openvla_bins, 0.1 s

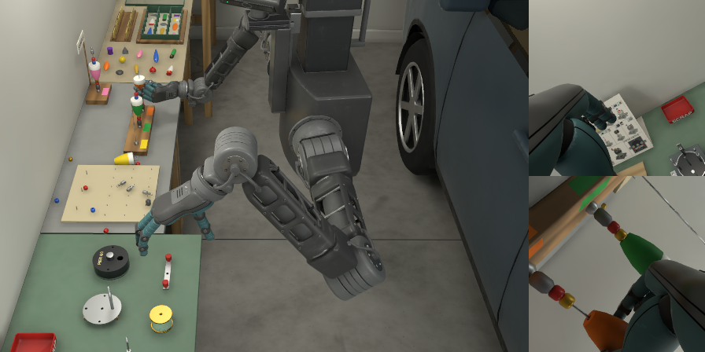R -444 -325 2283, -87 -43 25, -48 56 -68, 21, tips 15 21 124, 15 70 126, 6 44 65, -10 42 57. L -158 112 1148, -4 76 65, 99 -7 14, 96, tips 15 12 123, 21 -106 124, 4 -106 125, -13 -107 122. Base. Camera 1389, 4 -76 -65

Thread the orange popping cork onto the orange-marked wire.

128 131 131 124 132 123 16 128 128 128 128 128 128 128 128 128 128 128 128 128 128 128 128 128 128 255 128 128 128 128 128 128 128 128 128 128 128 128 128 128 128
